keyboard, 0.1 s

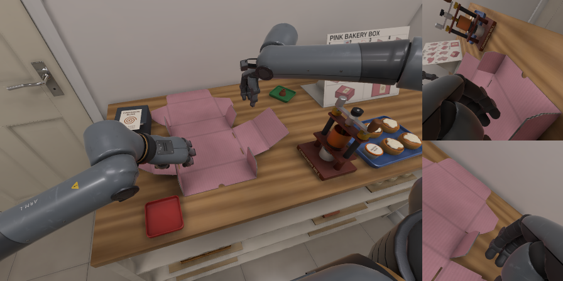R 132 398 562, 4 99 -15, -25 16 96, 34, tips 17 22 123, 26 72 124, 6 72 124, -15 72 121. L -99 443 324, -12 91 41, -96 0 -28, 33, tips 17 -22 123, 26 -72 125, 6 -72 124, -15 -72 121. Base. Head -17 47. Camera 1419, 0 73 68, 100 0 0

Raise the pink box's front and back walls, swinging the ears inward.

R> a2 f1 w2 q4
